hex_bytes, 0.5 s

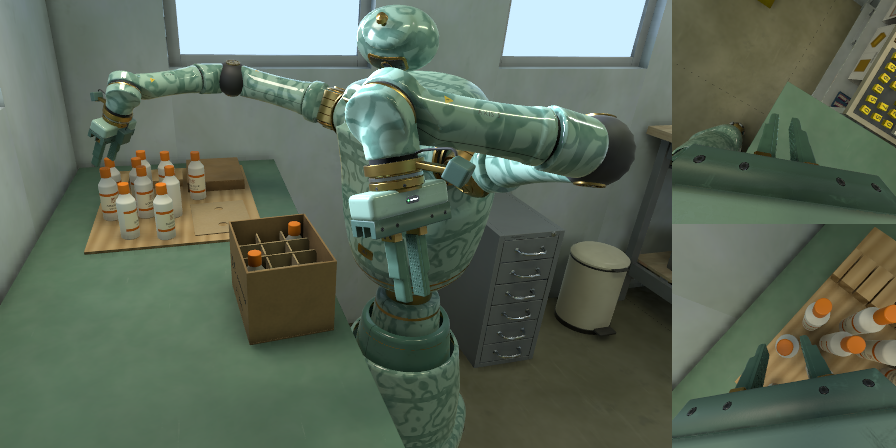R -588 437 1273, -43 89 15, 34 0 94, 45. L 102 323 511, 20 94 -29, -84 1 -54, 16. Base. Camera 617, 2 43 90, 100 -4 0

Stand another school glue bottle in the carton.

75F7E89477EA7EF7F6985800800800800800800DAA800800800
